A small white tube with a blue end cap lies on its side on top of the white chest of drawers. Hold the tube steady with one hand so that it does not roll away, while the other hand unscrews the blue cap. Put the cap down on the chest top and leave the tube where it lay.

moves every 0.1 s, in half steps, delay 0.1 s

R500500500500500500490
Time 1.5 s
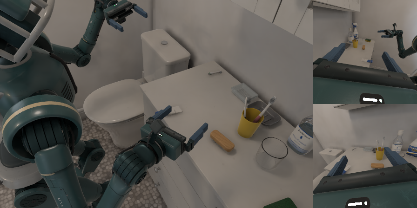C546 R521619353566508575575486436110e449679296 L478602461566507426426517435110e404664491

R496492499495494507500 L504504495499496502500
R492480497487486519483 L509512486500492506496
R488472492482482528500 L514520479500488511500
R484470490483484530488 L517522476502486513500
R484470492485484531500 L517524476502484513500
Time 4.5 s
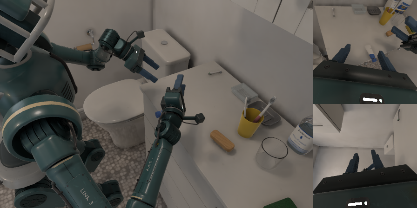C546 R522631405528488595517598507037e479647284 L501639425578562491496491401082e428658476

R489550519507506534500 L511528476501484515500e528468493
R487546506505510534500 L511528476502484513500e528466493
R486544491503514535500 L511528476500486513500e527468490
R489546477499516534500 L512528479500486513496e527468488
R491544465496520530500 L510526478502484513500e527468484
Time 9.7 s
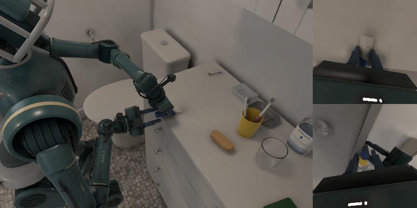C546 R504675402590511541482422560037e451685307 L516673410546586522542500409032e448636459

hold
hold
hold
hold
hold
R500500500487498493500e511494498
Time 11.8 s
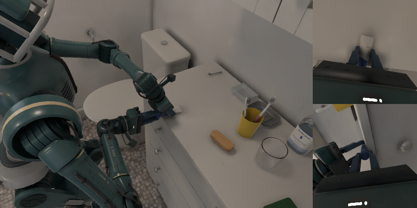C546 R504674402590511541497598481024e479670310 L516673409546586521542500409032e448636459

R498502499398490453500
R498502499396490453500
R498502499396488453500e533472514
R498502499398488453500
R498502499398488453500
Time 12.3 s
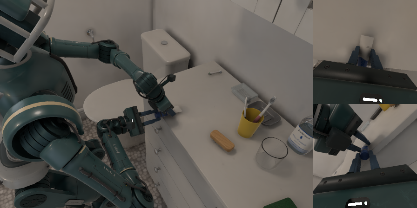C546 R503674402591511541535535413024e488663314 L516673409546586522542500409032e448636459

R498502499398488453500e530470517
R498502499396488453500
R498502499396488453500
R498502499398488453500
R498504499398488453500e529464525
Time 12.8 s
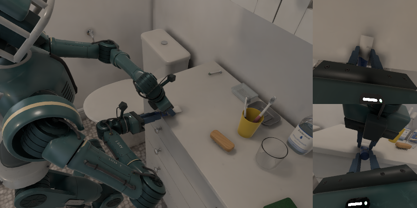C546 R503674402591510541538438431024e495655319 L516673409546586522542500409032e448636459

R498502499418490463500 L502500501
R496502499457494483500
R491502497
R487500495500500500500
R487500495
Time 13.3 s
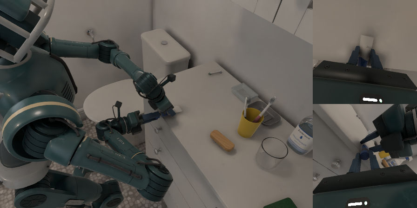C546 R502674401590511541525408471024e498652322 L516673409546586522542500409032e448636459

hold
hold
hold
R502512494495502515500 L500500500500500500528
R505524487487504530500
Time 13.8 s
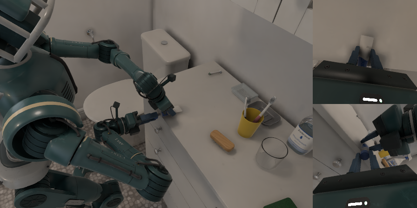C546 R501675401590515541528408471024e498652322 L516673410546586522542500409036e448636459

R504524482484504535500
R502518482484504535500 L500498500500500500525
R497512484481506536500 L500490500
R495510485481506536500 L499478502
R495512485480504533500 L496464505
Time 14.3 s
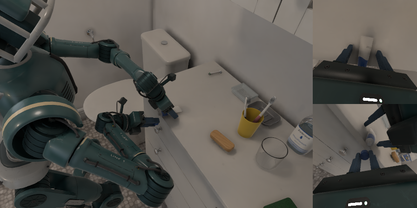C546 R501680396581549532555418483024e499648318 L516671410546586522542500409070e448635460

R493514483479502531500 L493452514
R494514481477502530500e511474500 L484444533499502497500
R497512478478504533500e516456502 L476444551498502495500
R501504473480508533500e521440495 L469448565496502492500
R506494466484512535500e515442482 L464456572496504492500
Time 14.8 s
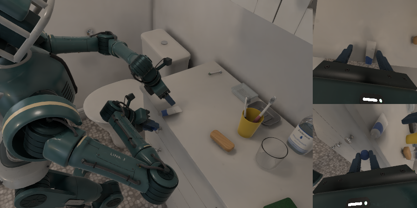C546 R500682391564575518576436494024e502639317 L511657419549585519541497409070e445630471

R513482462488516534500 L463464570496504494500
R519470464494518534500 L467472565498502495500
R529460476499520532500 L472476556498502495500
R541454491502524530500 L475480548
R554458508505526527500 L480484540499502497500
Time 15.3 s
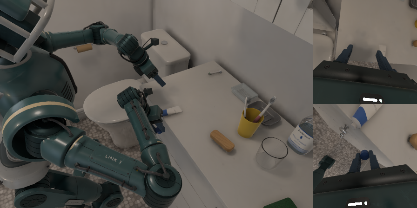C546 R507672384538592506591463479024e502629309 L502649437554583516538493408070e434629487

R565466521508528526500 L485488531499502497500
R572480532507528524500 L491494518
R570494535505528523500
R560504529502528524500
R545510522500526525500
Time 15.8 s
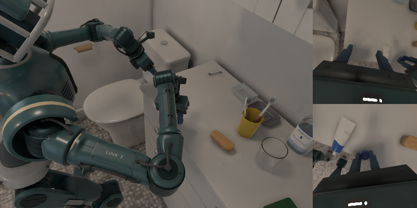C546 R523669391519598503589484457024e505627317 L500648440555582515537492407070e430629491

R527510514496522528500
R511508506496518528500
R501502503498510518500
R500502500500504506500
R500500500
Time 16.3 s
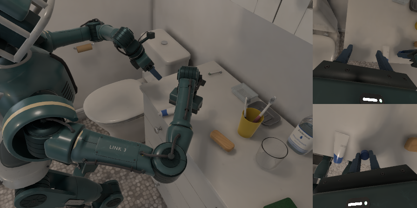C546 R527670394500600500584500446024e506628323 L500648440555582515537492407070e430629491

hold
R500504500
R500518500
R500534500
R500530500
R500516500
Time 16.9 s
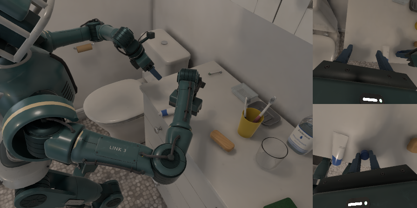C546 R527675393500600500584500445024e506630323 L500648440555582515537492407070e430629491

hold
hold
L500500500
hold
R500502500499500502516
hold
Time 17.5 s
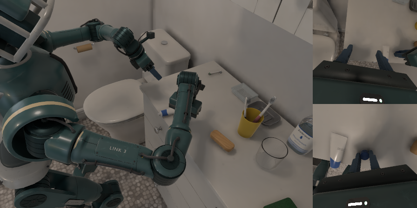C546 R527676393500600500584500445034e506630323 L500648440555582515537492407070e430629491

hold
hold
R500496500501500498519
R501482498
R501464496501500496514
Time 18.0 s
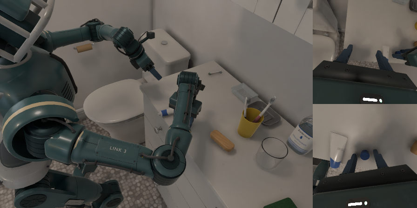C546 R527675393500600500584500445058e506629323 L500648440555582515537492407070e430629491

R502452494507500487500
R503446491513500475504
R505442485516500467500
R505444480516500467504
R504450476515500469500
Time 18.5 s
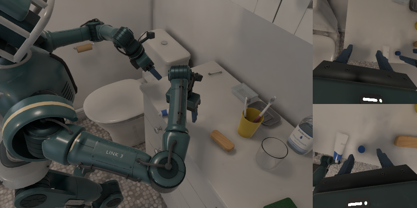C546 R528661390522597510582487445071e504625313 L500648440555582515537492407070e430629491

R504450472515500469504
R501454466515500469500
R501460468514498473500
R501478479510498484500
hold
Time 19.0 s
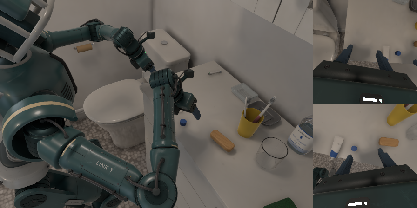C546 R528650383545587522578474443075e499622299 L500648440555582515537492407070e430629491

R500500500
hold
hold
hold
hold
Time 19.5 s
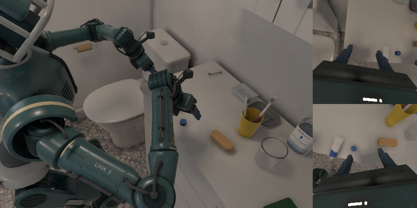C546 R528650383545587522578474443075e499622299 L500648440555582515537492407070e430629491

hold
hold
hold
hold
hold
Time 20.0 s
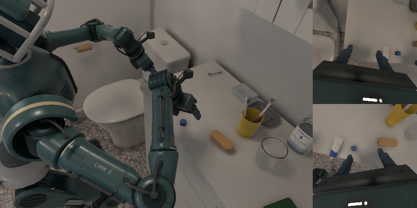C546 R528650383545587522578474443075e499622299 L500648440555582515537492407070e430629491

done
